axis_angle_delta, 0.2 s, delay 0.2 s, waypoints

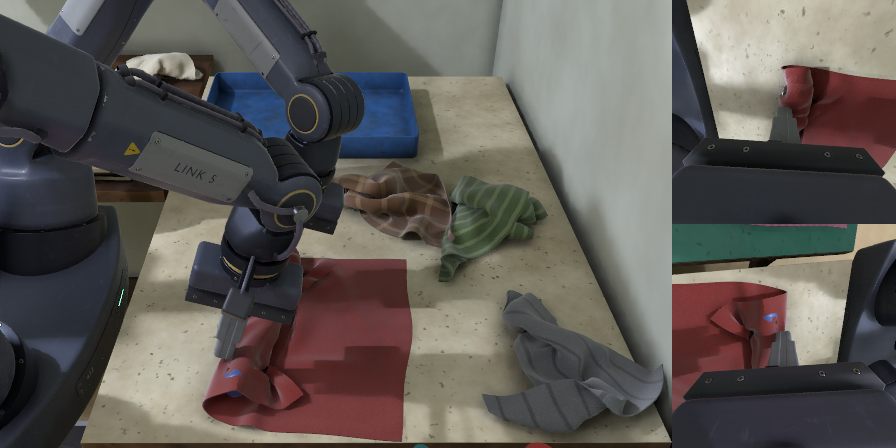R 356 -112 49, -30 0 -95, -95 0 30, 0. L 399 41 51, -30 0 -95, 95 0 -30, 0. Base. Camera 483 -653 611, -1 81 -59, 100 1 0

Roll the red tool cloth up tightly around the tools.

right position: 0.8 0.0 -0.4; rotation: 0.35 -0.87 0.34 0.1; gripper: 0.0
left position: 0.7 0.0 -0.3; rotation: -0.91 -0.34 -0.22 0.1; gripper: 0.1
base: 0.0 0.0 0.0
